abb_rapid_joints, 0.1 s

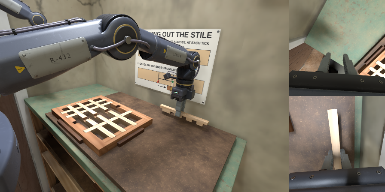R joints 6 72 -15 28 -6 78 -100, 682 -320 54, 0 0 -100, 100 0 0, 17. L joints 27 12 22 111 -29 60 -139, 391 299 175, 0 0 -100, 51 -86 0, 32. Torso joints 465. Base. Camera 148 -560 341, 72 60 -36, 65 -76 5
T_ROB_R: MoveAbsJ [6.1,71.5,-15.0,27.6,-5.5,77.7,-99.6], vmax, fine, tool0;
T_ROB_R: g_MoveTo 17.4;
T_ROB_L: MoveAbsJ [26.6,11.8,21.9,110.7,-28.7,59.6,-139.5], vmax, fine, tool0;
T_ROB_L: g_MoveTo 31.9;
Set_torso [465.1];
Set_base [0.0,0.0,0.0];

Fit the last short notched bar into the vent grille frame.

T_ROB_R: MoveAbsJ [3.1,65.7,-15.9,35.8,-5.3,75.8,-93.0], vmax, fine, tool0;
T_ROB_R: g_MoveTo 0.0;
Set_base [0.2,-0.1,0.0];
